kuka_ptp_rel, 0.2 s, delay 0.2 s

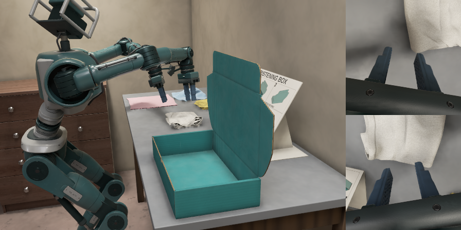R joints 104 -5 -108 49 -75 89 30, 564 9 108, 6 -15 -99, -37 92 -16, 37. L joints 105 37 -103 113 89 -69 63, 450 83 94, 24 -17 -96, -26 -96 10, 37. Torso joints 271. Base. Camera 187 -1486 497, 18 94 -29, 98 -20 -4

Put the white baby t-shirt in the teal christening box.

R: PTP_REL {A1 -2.62, A2 -5.03, A3 -1.06, A4 -7.54, A5 -0.42, A6 0.65, A7 2.44}
L: PTP_REL {A1 -1.46, A2 -1.25, A3 -0.31, A4 -0.09, A5 -3.35, A6 1.40, A7 8.29}
